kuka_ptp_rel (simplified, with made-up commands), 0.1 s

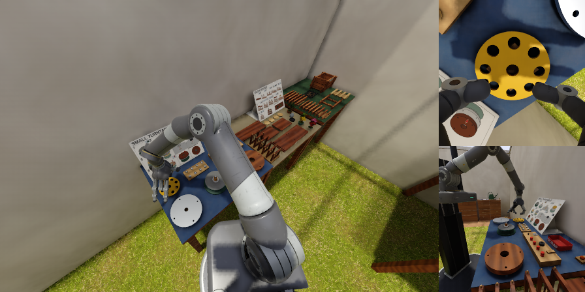R joints -23 54 32 93 -51 52 -111, 471 425 887, -1 0 -100, -98 19 1, 48, tips 0 -37 158, 30 125 157, 0 34 160, -30 124 157. Torso joints 837. Base. Camera 18 151 1703, 66 -6 -75, -9 -100 0

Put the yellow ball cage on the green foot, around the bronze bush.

PTP_REL {A1 -0.48, A2 0.64, A3 -0.17, A4 -0.68, A5 -0.13, A6 0.03, A7 0.17}
GRIP(48.2)
